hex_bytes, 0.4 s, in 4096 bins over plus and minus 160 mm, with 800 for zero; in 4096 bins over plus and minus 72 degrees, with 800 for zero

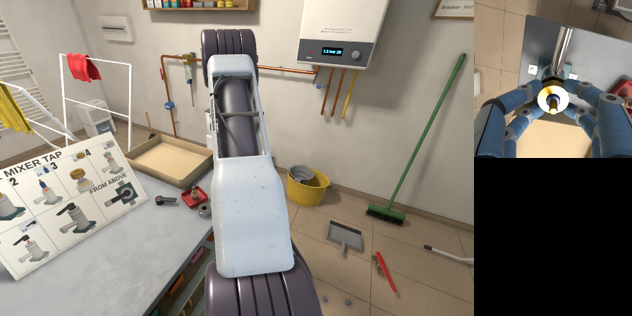R -59 519 797, 0 100 -1, -24 -1 -97, 26, tips 18 -21 147, 18 21 146, -18 21 147, -18 -20 146. Camera 643, 0 57 82, 100 0 0

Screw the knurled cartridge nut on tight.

7F98018057FB7FAC50F6E80591F78980066E74980067374780099174B
